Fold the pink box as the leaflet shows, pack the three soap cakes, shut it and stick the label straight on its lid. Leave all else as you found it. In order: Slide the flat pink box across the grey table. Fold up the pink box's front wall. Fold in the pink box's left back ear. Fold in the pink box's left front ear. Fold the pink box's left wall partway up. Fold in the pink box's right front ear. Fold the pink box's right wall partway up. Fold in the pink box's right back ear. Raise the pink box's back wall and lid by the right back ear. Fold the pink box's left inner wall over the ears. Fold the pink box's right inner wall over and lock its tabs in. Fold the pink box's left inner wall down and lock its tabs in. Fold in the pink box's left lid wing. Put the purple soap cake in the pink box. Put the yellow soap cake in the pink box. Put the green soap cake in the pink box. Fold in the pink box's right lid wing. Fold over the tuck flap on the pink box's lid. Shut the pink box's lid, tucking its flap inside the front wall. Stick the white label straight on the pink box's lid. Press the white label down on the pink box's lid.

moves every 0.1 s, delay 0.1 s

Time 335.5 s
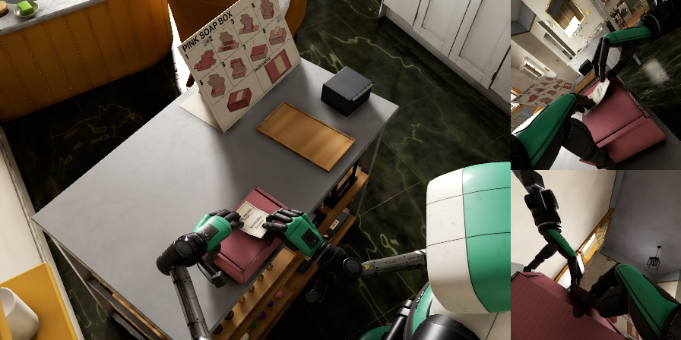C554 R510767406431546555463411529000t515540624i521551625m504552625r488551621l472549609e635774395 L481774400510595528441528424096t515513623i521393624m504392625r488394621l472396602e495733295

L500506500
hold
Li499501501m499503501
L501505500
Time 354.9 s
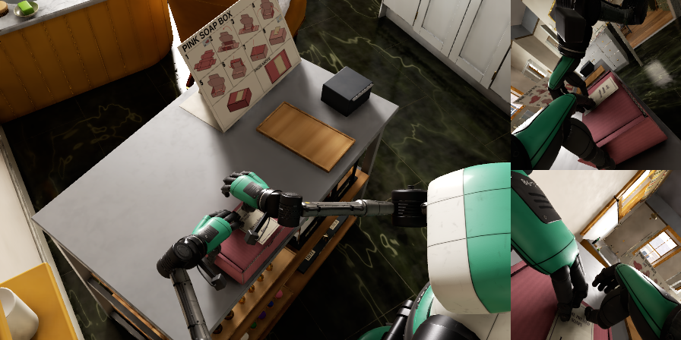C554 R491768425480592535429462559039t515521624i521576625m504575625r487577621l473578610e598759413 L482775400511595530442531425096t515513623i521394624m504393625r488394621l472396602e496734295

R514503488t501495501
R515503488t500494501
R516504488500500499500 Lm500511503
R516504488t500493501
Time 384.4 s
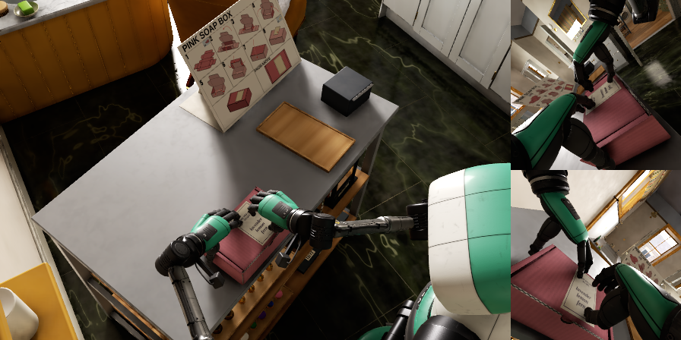C554 R507768412480592533428463559041t515519624i521576625m504575625r487577621l473578610e608766408 L481774401512595530441531425096t515513623i521395624m507393625r488394621l472396602e496734298

L494510503i500504501
Li500506502m496513503
L496510501i500508503
Li500508502
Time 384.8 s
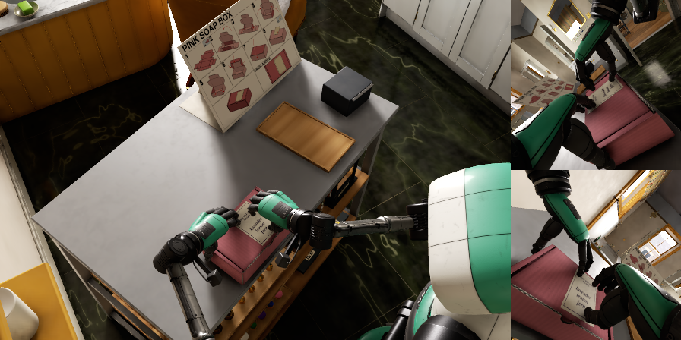C554 R507768412480592533428463559041t515519624i521576625m504575625r487577621l473578609e608766408 L480774402512595530441531426096t515513623i521397625m507394626r488394621l472396602e496733299

Li500506501m495512502
Rt502486501
Rt502486502 Li499506501m495511501
hold
R499510501 Li499507502m496510501
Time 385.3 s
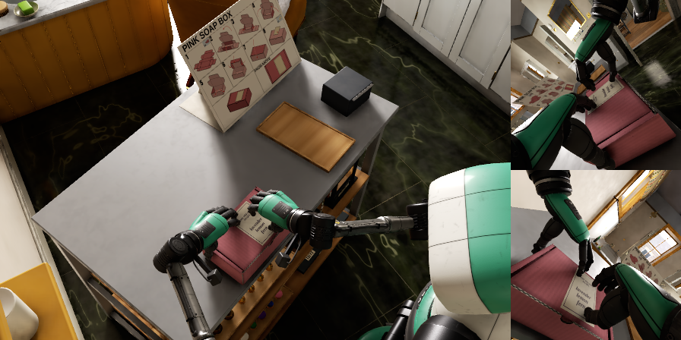C554 R507768412480592533428463559041t515519624i521576625m504575625r487577621l473578610e608766408 L480774402512595530441531426096t515513623i521400625m504395626r488394621l472396602e496733299

Li499508502
Li500509502
Rt501484500i500501500m500502500r500501500l500502500 Lm499508501
R499507501t502477498i500507500m500507500r500507500l500506500 L496508499
R499503501t502469497i500513500m500513500r500512500l500512499 L496503498i499509502
R500496501500500499500t502461494i500517500m500516500r500516500l500515497 L496496498497499501500m501506501
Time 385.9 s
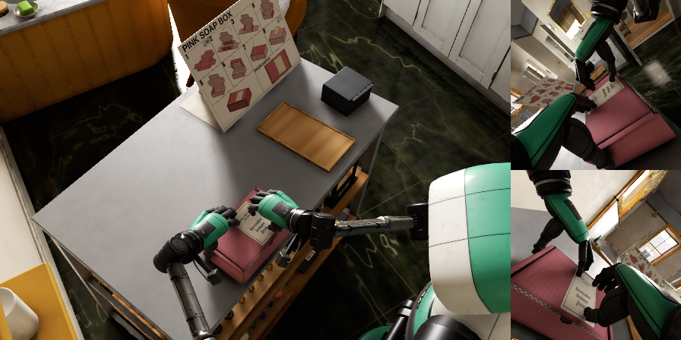C554 R506768412481592533428464559049t516516625i521579625m504579625r487580621l473582610e607766408 L480774402511595529441530425096t515513623i521400626m502396626r488394621l472396602e496733299

R501489501t502465494m500512500r500512500 L497488497499499501500m501505501
R505482506500499500500t502479495 L496480492499497501500i499505501m501499500
R511477512499497501500t499495498 L495474486499494501500i500494499m502493499
R519476524497493501500t498515504 L491472476498490500500i501488497m502493499
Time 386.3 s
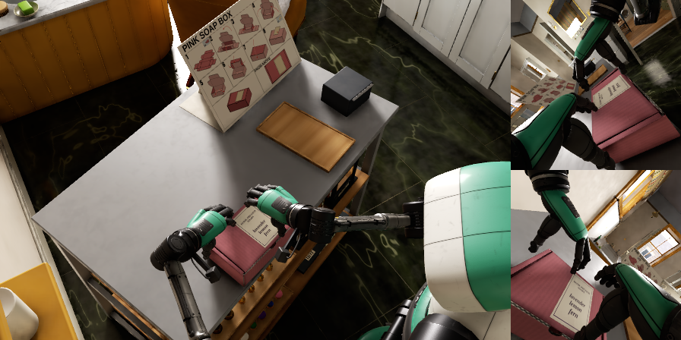C554 R507763413481593533427465559096t518480620i521594625m504593625r487594621l473595607e606765409 L478769401510595528442529424092t515513623i520409628m502402627r487394621l472396602e494731296

R525476535497490502500t497519505 L487472468497486500500i501487497m501494499
R529475541497490503500e538490528 L485472463497483501500e496481454
R530475541496489503500t499508501e539487527 L485472462497482501500
R530475541496489502500e539485523 L484472462496482501500
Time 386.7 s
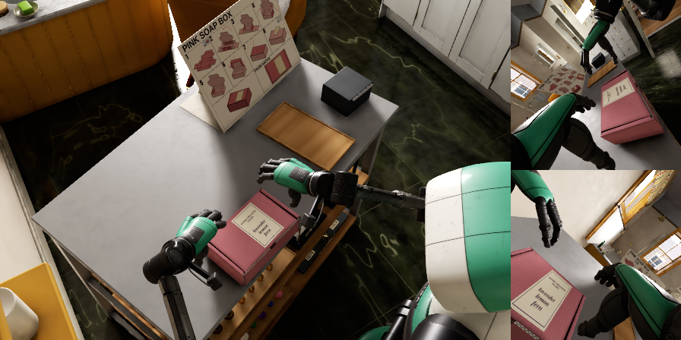C554 R518751428474593525421465550082t515497624i521594625m504594625r487594621l473595607e622761421 L472755386502597526461525411096t515513623i521394624m504394625r488394621l472396602e492723275

R529476539497490502500e536485519 L485473464496483501500
R523481531498492502500 L488478472497486501500
R516488521498494501500 L491486481498491500500
R508493512499497501500 L495493490499496500500
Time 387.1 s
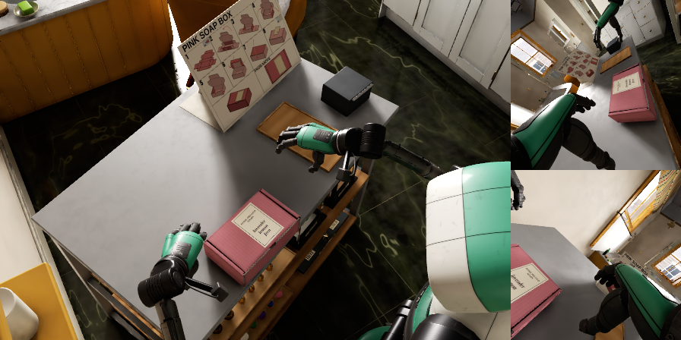C554 R529742443468593517416464540080t515499624i521594625m504594625r487594621l473595607e634755428 L466745372495598522482520404096t515513623i521394624m504394625r488394621l472396602e494717263

hold
hold
hold
L500500500
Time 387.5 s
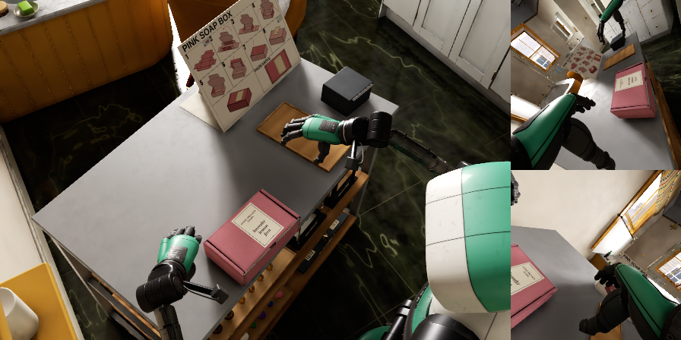C554 R530741445467593516415464539080t515499624i521594625m504594625r487594621l473595607e635755428 L465744370495598521484520403096t515513623i521394624m504394625r488394621l472396602e494716262

hold
R500501499
R501501499
hold
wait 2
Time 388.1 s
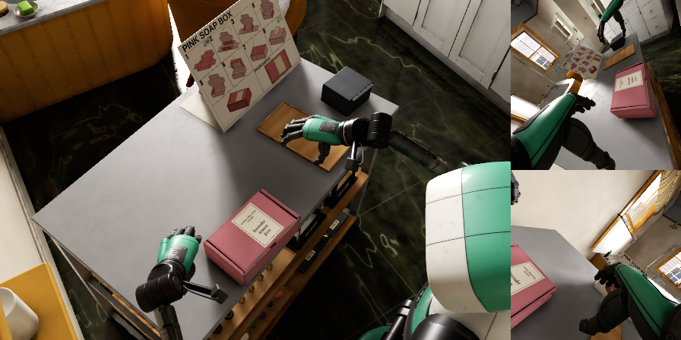C554 R530741445467593516415464539080t515499624i521594625m504594625r487594621l473595607e635755428 L465744371495598521484520403096t515513623i521394624m504394625r488394621l472396602e494716262

hold
hold
L500500500
hold
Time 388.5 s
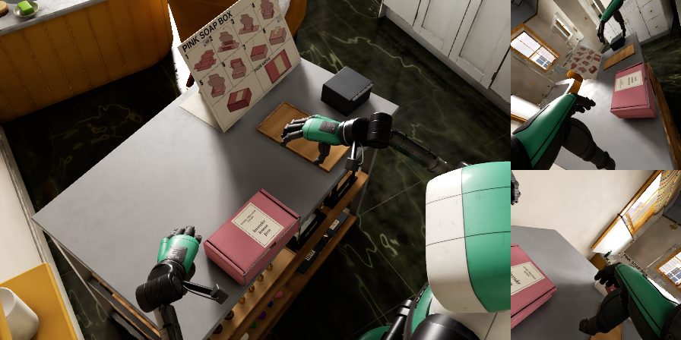C554 R530741445467593516415464539080t515499624i521594625m504594625r487594621l473595607e635755428 L465744371495598521484520403096t515513623i521394624m504394625r488394621l472396602e494716262

hold
hold
hold
hold
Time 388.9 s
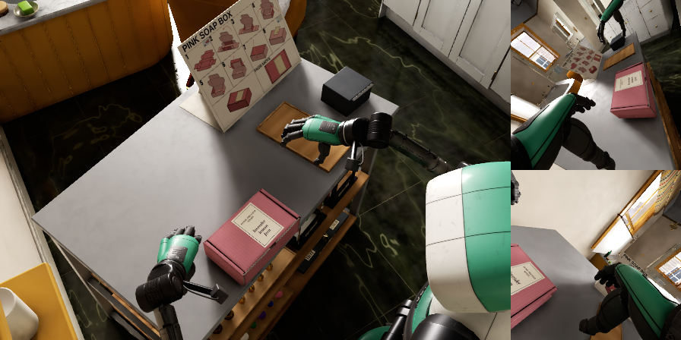C554 R530741445467593516415464539080t515499624i521594625m504594625r487594621l473595607e635755428 L465744371495598521484520403096t515513623i521394624m504394625r488394621l472396602e494716263

done
